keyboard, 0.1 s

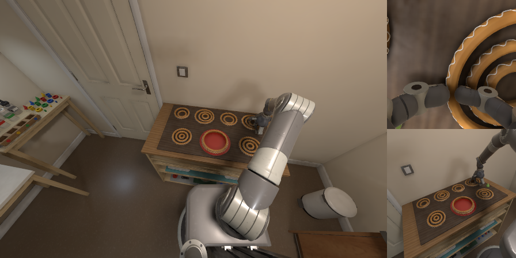R 511 843 642, 0 100 5, 7 -5 100, 5, tips 0 -15 158, 30 106 171, 0 14 160, -30 107 170. Base. Camera 872, 0 79 61, 100 0 0

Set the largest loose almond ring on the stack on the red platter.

> r3 x5 index 0 -1 2 ring 0 -1 0
